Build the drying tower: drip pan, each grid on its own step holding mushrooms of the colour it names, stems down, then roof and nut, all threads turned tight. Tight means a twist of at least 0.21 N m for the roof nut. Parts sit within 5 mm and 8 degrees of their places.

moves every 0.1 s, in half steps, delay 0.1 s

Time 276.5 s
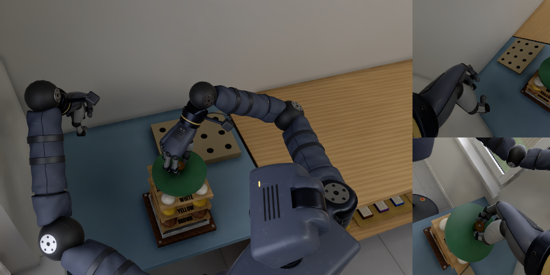C550 R497731417500600500437500422024t515526624i524566626m506564626r490540566l479539559e578717457 L434705429515599496496496400024t516480606i516426608m506457574r490460566l479461560e437704345

Rt501507498i499495498m500498499
Rt502521495i499488497m500493497r500500498l500500498
Rt503528491i498485496m500490495r500500497l501500497
Rr500500497
Rr500500497l501501497
Rt504524492i498485495r500500497
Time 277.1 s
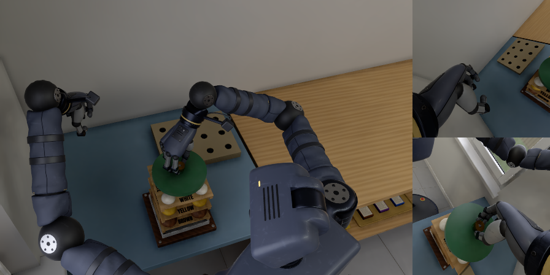C550 R497731417500600500437500422020t514529624i524565626m506563625r490540562l479539556e578717457 L434705429515599496496496400024t516480606i516426608m506457574r490460566l479461560e437704345

R501500498r500500497l500500498
Rm499490495r500500497l500500498
hold
R501500498500502500500r500501498l500501498
R501500498500516500500
R501500498500530500500e523490505
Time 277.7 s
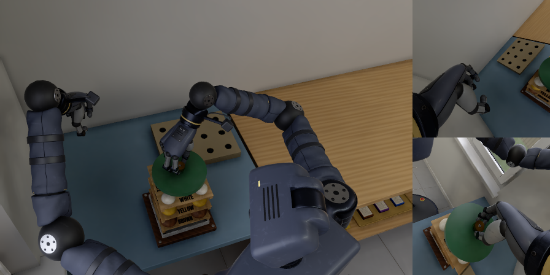C550 R497731417500600500433500425020t513529624i525564626m506563624r490541558l479540552e579716457 L434705429515599496496496400024t516480606i516426608m506457574r490460566l479461560e437704345

R501500498500538500500t506528490i497484495m500489496r500501499l500501499
R500500500500536500500t508531488i496483494m500487495
R500500500500522500500t510534485i496482493m500484493l500501499
Rt512534486r499501499
hold
